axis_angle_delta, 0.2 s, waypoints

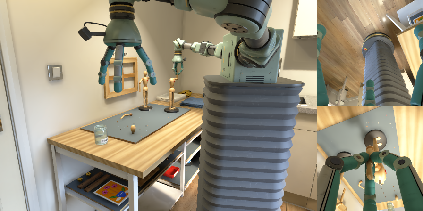R 340 -757 322, 1 -1 -100, -30 95 -2, 5, tips 0 -10 145, 9 4 145, -10 5 145. L 453 475 406, 0 0 -100, 91 -42 0, 142, tips 0 82 147, 71 -41 147, -71 -41 147. Base. Camera 309 989 475, 10 -96 -24, -99 -11 0

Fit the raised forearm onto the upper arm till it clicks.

right position: 0.0 0.1 0.0; rotation: 0.78 0.63 0.02 0.7; gripper: 4.1; thumb: 0.0 3.2 -2.4; index: -3.8 -2.0 -3.9; middle: 3.6 -2.1 -3.6
left position: 0.2 -0.2 0.0; rotation: 0.95 0.32 -0.02 0.1
base: 0.0 0.0 0.0
